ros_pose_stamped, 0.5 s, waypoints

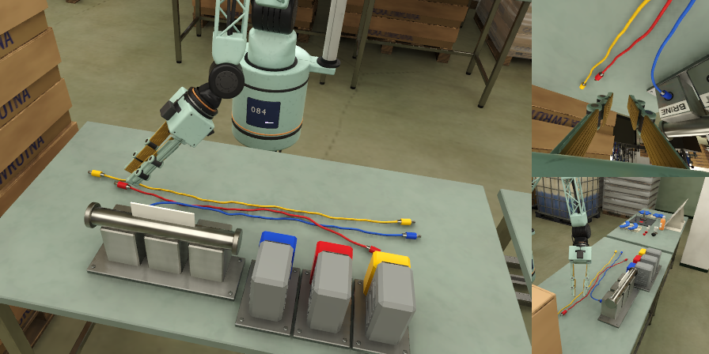R 732 -230 115, 34 -61 -72, 88 48 1, 38. Camera 1548 204 866, -76 -9 -65, -18 98 7
pose: {position: {x: 0.7317, y: -0.2304, z: 0.1148}, orientation: {x: 0.475, y: 0.795, z: -0.189, w: 0.326}}
gripper: {position: 0.0382}

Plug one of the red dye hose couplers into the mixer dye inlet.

pose: {position: {x: 0.6923, y: -0.2554, z: 0.1076}, orientation: {x: 0.685, y: 0.621, z: -0.282, w: 0.257}}
